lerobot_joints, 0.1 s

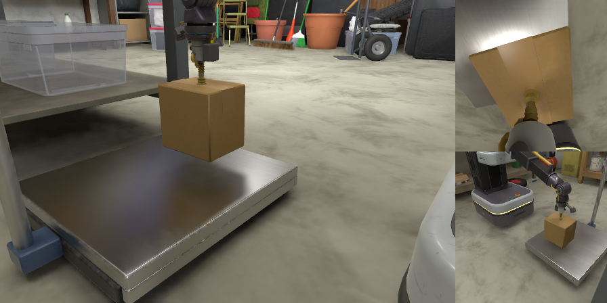R joints 5 70 155 155 0 -70 -5, 791 -65 286, 0 0 -100, 0 -100 0, 0. Torso joints 246. Camera 246 494 437, 59 -71 -38, -77 -64 0
{"j1.pos": 5.0, "j2.pos": 70.3, "j3.pos": 155.1, "j4.pos": 155.1, "j5.pos": -0.2, "j6.pos": -70.4, "j7.pos": -4.8, "grip.pos": 0, "t1.pos": 245.8}

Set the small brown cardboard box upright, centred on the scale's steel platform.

{"j1.pos": 0.5, "j2.pos": 70.6, "j3.pos": 165.9, "j4.pos": 165.9, "j5.pos": 0.0, "j6.pos": -70.6, "j7.pos": -0.4, "grip.pos": 0, "t1.pos": 245.9}
